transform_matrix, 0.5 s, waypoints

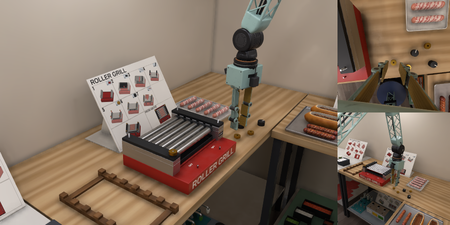R 697 -126 76, -1 0 -100, -26 -97 0, 42. Base. Camera 195 1043 688, 54 -73 -42, -80 -60 1
matrix: 0.966 -0.258 -0.006 0.697 -0.258 -0.966 0.004 -0.126 -0.007 -0.003 -1.000 0.076; gripper: 0.042
base: 0.000 0.000 0.000

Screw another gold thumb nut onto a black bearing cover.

matrix: 0.966 -0.258 0.001 0.697 -0.258 -0.966 0.001 -0.125 0.001 -0.001 -1.000 0.028
